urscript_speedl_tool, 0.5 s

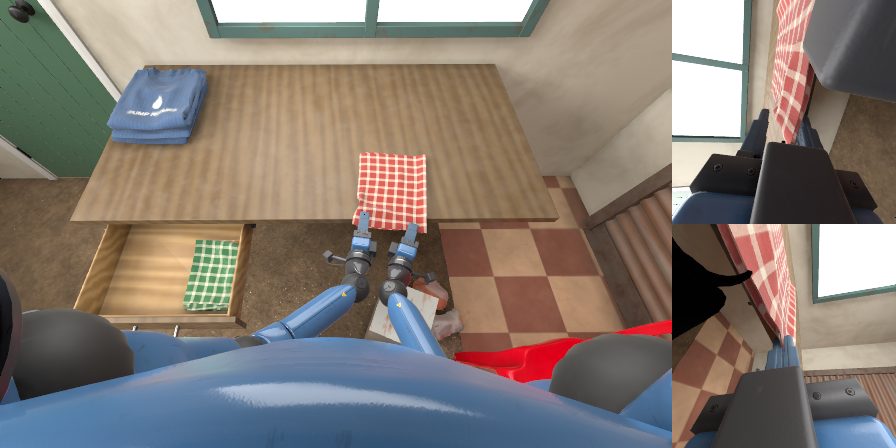R 231 791 410, 37 12 92, 5 -99 11, 3. L 84 784 431, 16 17 97, -3 98 -17, 42. Base. Camera 1595, 0 88 47, 100 0 0

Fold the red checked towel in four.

speedl(in_tool([-0.004, 0.000, -0.005, 0.00, 0.00, 0.00]), a=5) # right
rq_move(247) # right
speedl(in_tool([0.001, -0.001, -0.003, 0.00, 0.00, 0.00]), a=5) # left
rq_move(163) # left
set_base([0.000, 0.000, 0.000])
